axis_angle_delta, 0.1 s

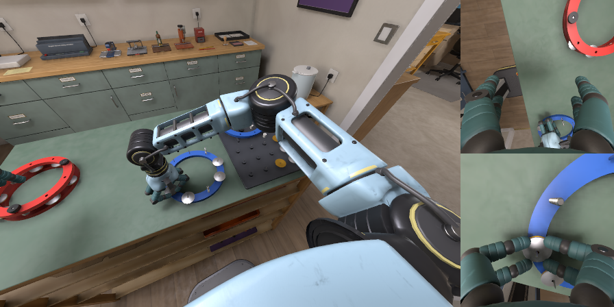R 434 37 11, 0 0 -100, 31 -95 0, 15, tips 19 -16 108, 19 16 108, -19 16 108, -19 -15 108. L 437 343 199, 0 0 -100, 98 -21 0, 112, tips 19 66 131, 19 -66 131, -19 -66 131, -19 66 131. Base. Head -26 49. Camera 124 -33 496, 59 -29 -76, -44 -90 0

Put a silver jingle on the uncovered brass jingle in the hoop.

right position: 0.0 0.1 -0.2; gripper: 0.0; thumb: 0.0 0.2 -0.1; index: 0.0 -0.4 -0.2; middle: 0.0 -0.4 -0.2; ring: 0.0 0.3 -0.2
left position: 0.0 0.0 0.0
base: 0.0 0.0 0.0
